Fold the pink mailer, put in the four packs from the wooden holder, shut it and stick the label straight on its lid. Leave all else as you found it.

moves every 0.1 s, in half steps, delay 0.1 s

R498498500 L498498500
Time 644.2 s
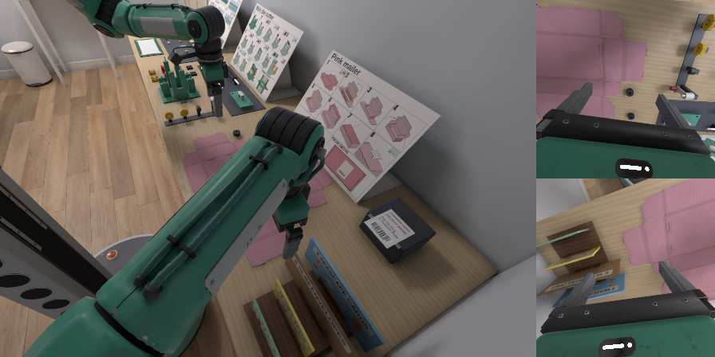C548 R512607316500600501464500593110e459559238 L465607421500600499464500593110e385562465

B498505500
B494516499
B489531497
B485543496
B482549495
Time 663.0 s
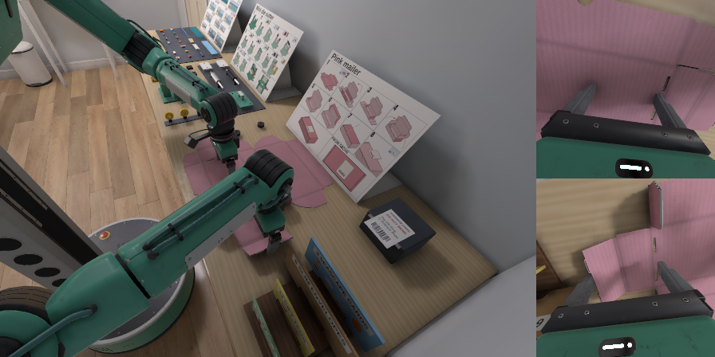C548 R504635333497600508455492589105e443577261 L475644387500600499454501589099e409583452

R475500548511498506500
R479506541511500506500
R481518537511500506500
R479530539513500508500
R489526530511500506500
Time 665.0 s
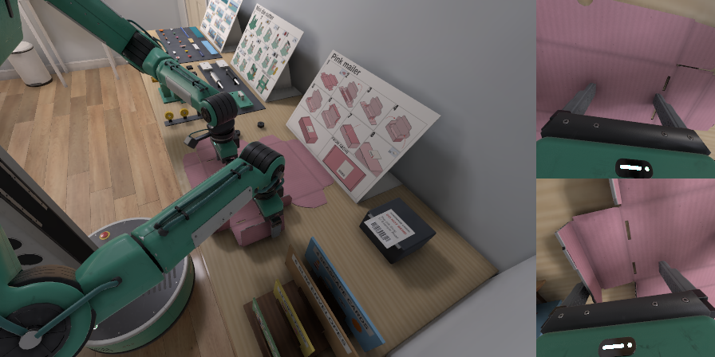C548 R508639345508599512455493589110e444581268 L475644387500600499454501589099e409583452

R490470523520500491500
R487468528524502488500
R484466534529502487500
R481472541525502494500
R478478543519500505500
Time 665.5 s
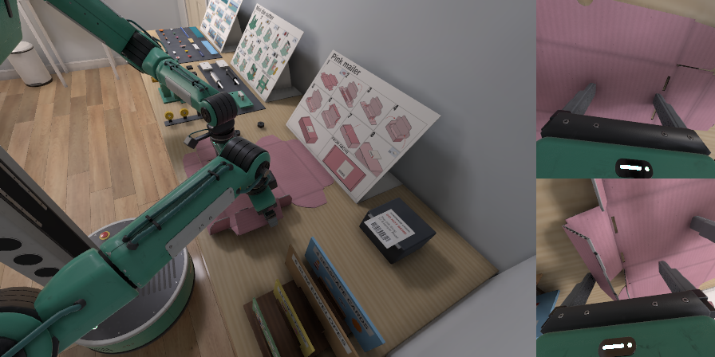C548 R506631349520594528455483588110e438581261 L475644387500600499454501589099e409583452

R481482541512498514500
R484488536507496519500
R487492530505496517500
R488494522506496513500
R503498494503498509500
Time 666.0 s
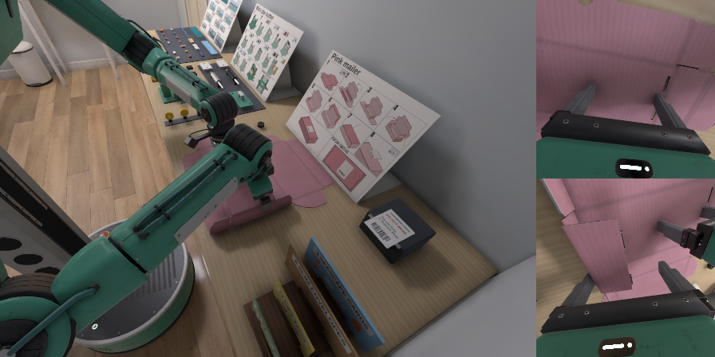C548 R501627358508593536456471585109e439582265 L475644387500600499454501589099e409583452

R518500467501500504500
R524500454
R522500455
R515500472
R506500491
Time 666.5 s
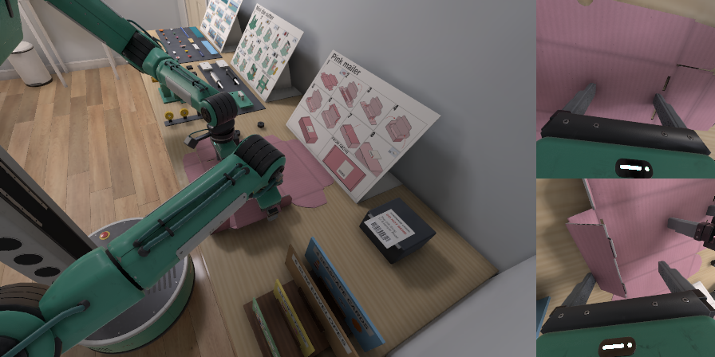C548 R506627349505593537456469584109e440580262 L475644387500600499454501589099e409583452

hold
hold
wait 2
R502502500
R504504501
hold
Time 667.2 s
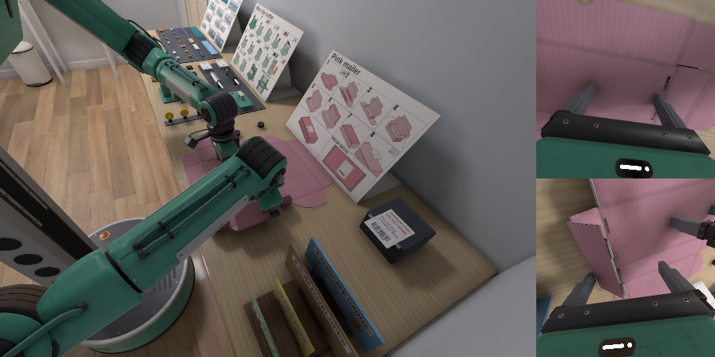C548 R506627349505593537456469584109e440579261 L475644387500600499454501589099e409583452

hold
hold
R501480496500500500492 L497514504
R500460490 L495496503
R498446486 L489476504500500500500
R492440486498494498500 L481458507498500498476
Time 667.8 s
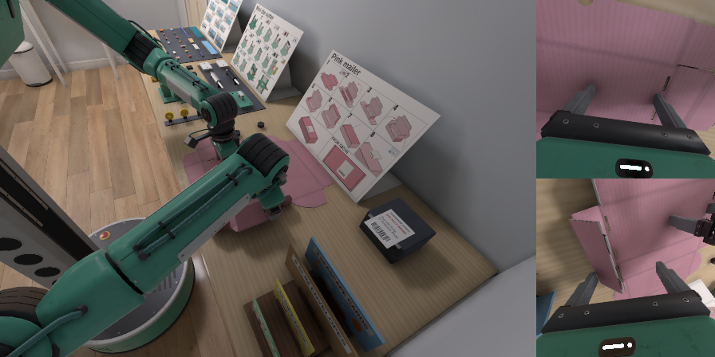C548 R507623348505593537457469585101e440578260 L475644387500600499454500589100e408583452

R479442502493464495500 L463462514
R470456519486432489500 L452478518
R465478537482416487500 L448490521
R461498546482414487500 L450494520498500500500
R459508550482412487500 L448498519
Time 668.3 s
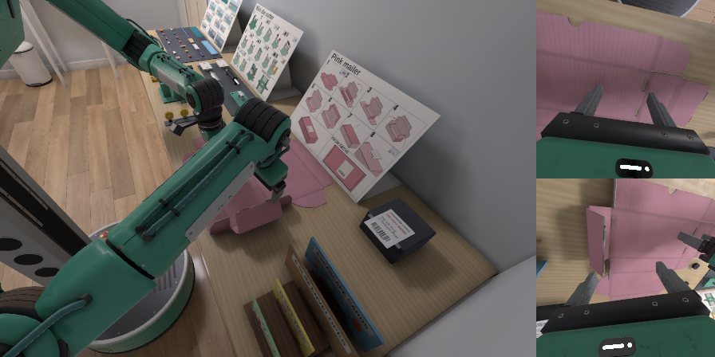C548 R502611350498596529423480561101e448572260 L466637391501600499454502589076e403585460

R459510548482412487500 L446496519e467504535
R462518544482414487500 L446496519498500500500e467502535
R467532539482416487500 L446498519
R477548524484420487500 L448504519
R488556512486428487500 L453510516498500500500
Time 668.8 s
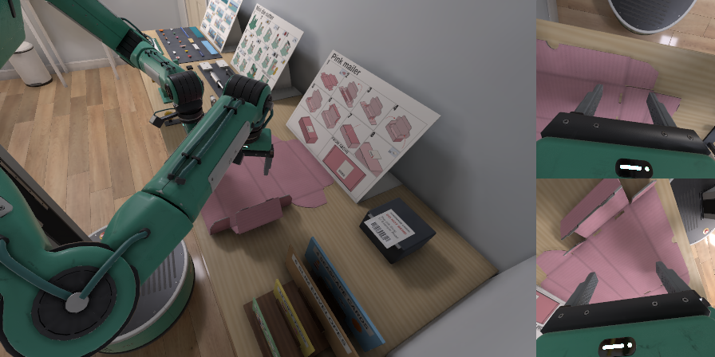C548 R492616362495600508401496487101e458570272 L452636396502600497454504589076e393586469

R493560503491456492500 L472516509
R496562499496484497500 L489520504
R498564500 L498514500
R498560500
R498548500
